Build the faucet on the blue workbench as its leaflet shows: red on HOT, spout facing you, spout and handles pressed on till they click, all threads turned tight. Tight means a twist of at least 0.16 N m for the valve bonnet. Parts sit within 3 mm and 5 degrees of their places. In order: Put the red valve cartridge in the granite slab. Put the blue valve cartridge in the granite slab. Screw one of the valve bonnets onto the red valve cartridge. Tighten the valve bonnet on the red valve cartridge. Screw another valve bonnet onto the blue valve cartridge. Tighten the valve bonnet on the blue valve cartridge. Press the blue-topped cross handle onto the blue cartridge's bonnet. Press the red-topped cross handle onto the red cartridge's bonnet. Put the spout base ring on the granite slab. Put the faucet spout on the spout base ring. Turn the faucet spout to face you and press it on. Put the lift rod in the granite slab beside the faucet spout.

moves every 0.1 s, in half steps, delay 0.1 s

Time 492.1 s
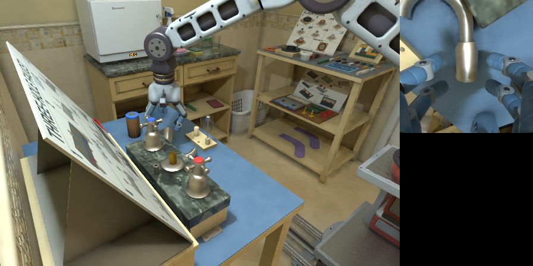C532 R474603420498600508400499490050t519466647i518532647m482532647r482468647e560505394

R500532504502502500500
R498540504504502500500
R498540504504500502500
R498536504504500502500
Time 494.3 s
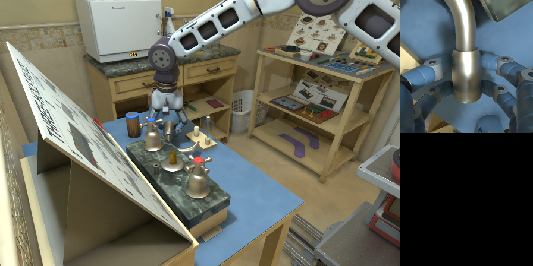C532 R475607423497599511400498491029t519478646i518523646m482523646r482477645e560506395

R502380500496510498500
R504382498486520498500
R504388498472528501500
R504402498458534501500
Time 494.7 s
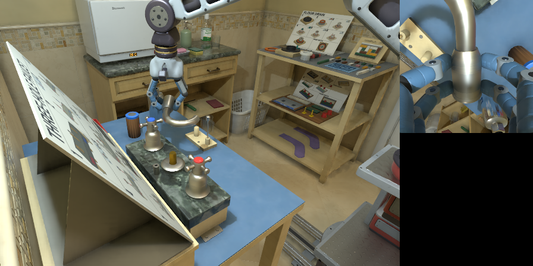C532 R476583422498600505400498501029t519478646i518523646m482523646r482477645e565498395

R506416498450536505500
R510432496448534508500
R512440494446534512500
R514450490446532516500
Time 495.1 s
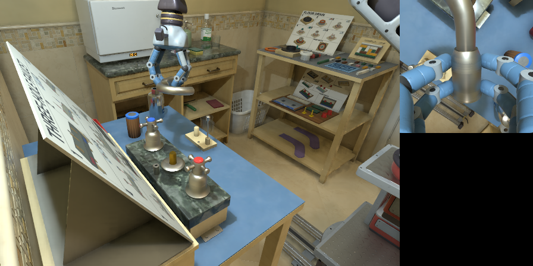C532 R477567421491596474403498526029t519478646i518523646m482523646r482477645e569496402

R518456487447532520500
R520462483449530522500
R523470479449530525500
R527478471451528527500
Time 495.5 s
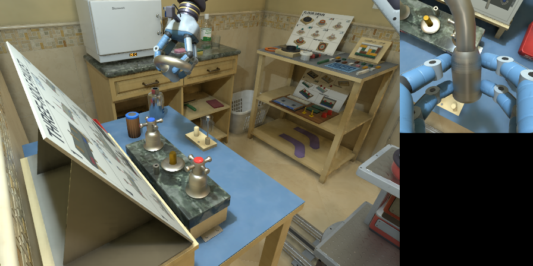C532 R480558417470579446411499547029t519478646i518523646m482523646r482477645e579488408

R535484463451528529500
R539492455451526533500
R544500447453526535500
R546514433455524537500
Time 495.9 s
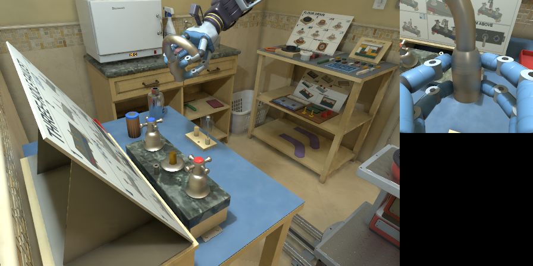C532 R486554408444548432422499563029t519478646i518523646m482523646r482477645e590479408

R548528417457520537500
R537544407463514535500
R521556403471508529500
R499564406481504521500
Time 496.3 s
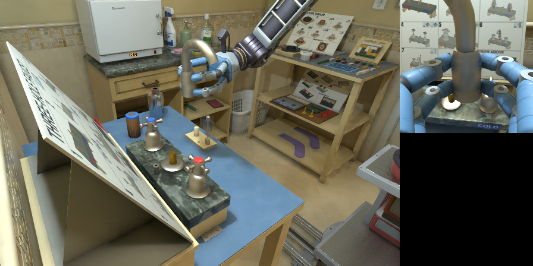C532 R494559391428512432431500573029t519478646i518523646m482523646r482477645e592477405

R479566413488500512500
R468560425494498506500
R464550443
R469534461498500500500
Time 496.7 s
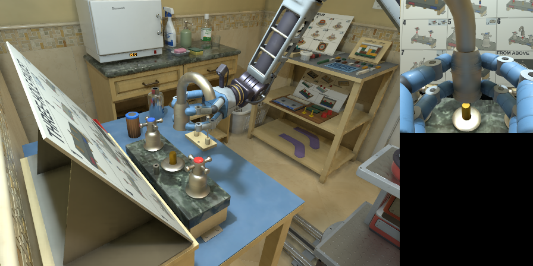C532 R490572374427501432432499573029t519478646i518523646m482523646r482477645e578487402

R475524473
R485516482
hold
hold
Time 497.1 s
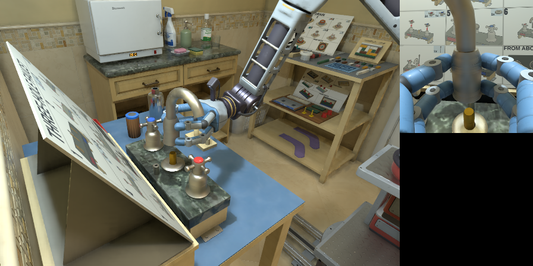C532 R486577369427501432432500573029t519478646i518523646m482523646r482477645e571492398

hold
hold
R500514502
R502530504
R502536504
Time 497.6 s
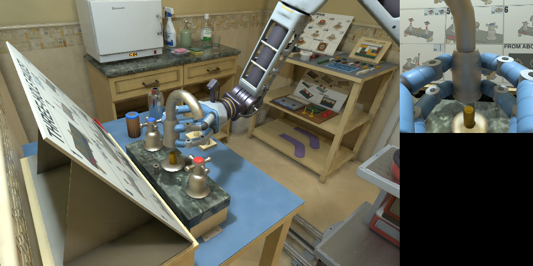C532 R486579369427501432432500573029t519478646i518523646m482523646r482477645e571493399

R502526504
R500518502
R500512500
R500514500
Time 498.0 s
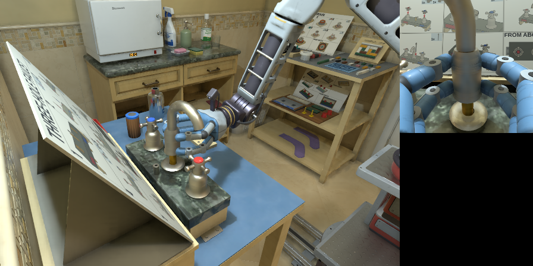C532 R486584369427501432432500573029t519478646i518523646m482523646r482477645e568497400

R500516500
hold
R500502500r500534484
hold
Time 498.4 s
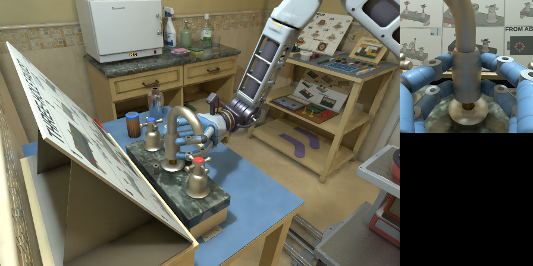C532 R486587369427501432432500573029t519478646i518523646m482523646r482477645e566499401

hold
R500510500
R500520500
R500526500
R500522500
